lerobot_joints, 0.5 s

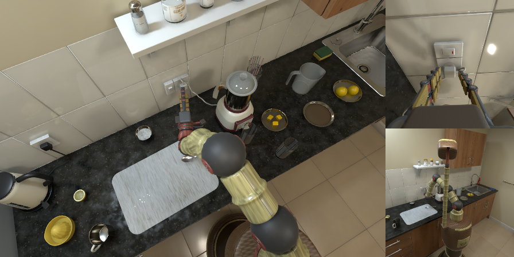R joints -23 45 10 103 34 -71 -102, 827 186 191, 99 -15 -1, 1 -1 100, 48. Torso joints 287. Base. Camera 226 237 1062, 42 -5 -90, -23 -97 -5
{"j1.pos": -23.4, "j2.pos": 45.1, "j3.pos": 9.5, "j4.pos": 102.5, "j5.pos": 33.9, "j6.pos": -70.6, "j7.pos": -102.0, "grip.pos": 37, "t1.pos": 287.3, "forward.pos": 0.0, "left.pos": 0.0, "turn_left.pos": 0.0}

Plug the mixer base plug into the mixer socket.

{"j1.pos": -13.5, "j2.pos": 42.3, "j3.pos": 12.0, "j4.pos": 106.3, "j5.pos": 3.0, "j6.pos": -71.0, "j7.pos": -91.0, "grip.pos": 37, "t1.pos": 287.3, "forward.pos": -0.1, "left.pos": 0.0, "turn_left.pos": 0.0}
